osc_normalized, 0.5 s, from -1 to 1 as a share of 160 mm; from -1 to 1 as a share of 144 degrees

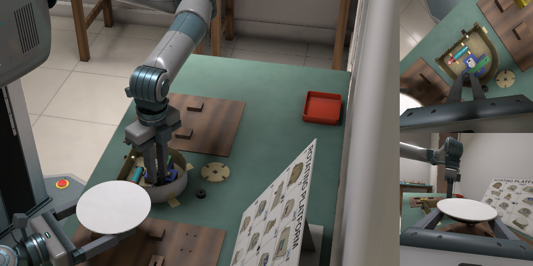R 657 -204 97, 31 95 0, 95 -31 0, 114. L 621 -25 57, 0 0 -100, 13 99 0, 23. Base. Camera 1410 -852 1093, -48 61 -63, 79 61 -2

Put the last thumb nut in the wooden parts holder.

[-0.003, 0.004, -0.005, 0.001, 0.001, 0.000, -0.74, 0.001, 0.005, 0.008, 0.000, 0.003, 0.414, 1.00, 0.000, 0.000, 0.000]
